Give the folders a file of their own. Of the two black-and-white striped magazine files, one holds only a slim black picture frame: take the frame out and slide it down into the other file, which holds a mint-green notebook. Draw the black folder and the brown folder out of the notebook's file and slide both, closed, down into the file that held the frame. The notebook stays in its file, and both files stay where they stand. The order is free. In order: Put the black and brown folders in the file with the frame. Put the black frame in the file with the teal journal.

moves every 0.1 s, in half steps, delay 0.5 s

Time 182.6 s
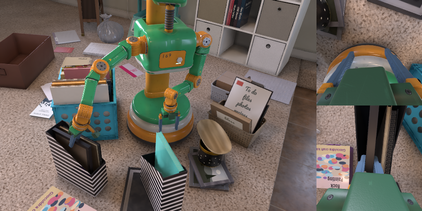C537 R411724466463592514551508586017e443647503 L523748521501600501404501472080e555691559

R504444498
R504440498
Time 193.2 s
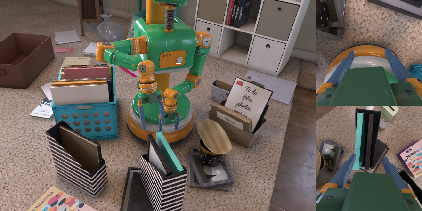C537 R502680449515592464407500463069e451624499 L523748521501600501404501472080e555691559

hold
hold
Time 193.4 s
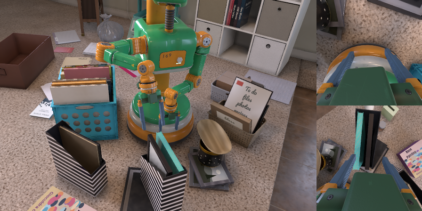C537 R502680449515592464407500463069e451624499 L523748521501600501404501472080e555691559

done
